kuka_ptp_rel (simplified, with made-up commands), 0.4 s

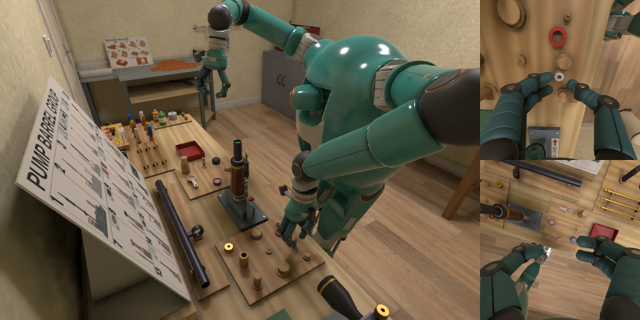R joints 116 66 -83 113 -75 75 -53, 444 -109 333, 21 15 -97, 57 -82 -1, 45, tips 0 -32 130, 12 30 130, -12 31 130. L joints 101 83 -127 135 -112 49 -90, 286 303 57, 0 0 -100, -97 -26 0, 21, tips 0 20 146, 12 -18 146, -12 -18 146. Torso joints 475. Base. Camera 542 733 617, -19 -82 -54, -97 23 -1

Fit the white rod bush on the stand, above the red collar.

R: GRIP(45.7)
L: PTP_REL {A1 -8.45, A2 -1.70, A3 4.89, A4 -2.37, A5 -4.42, A6 -0.16, A7 1.63}
L: GRIP(21.5)
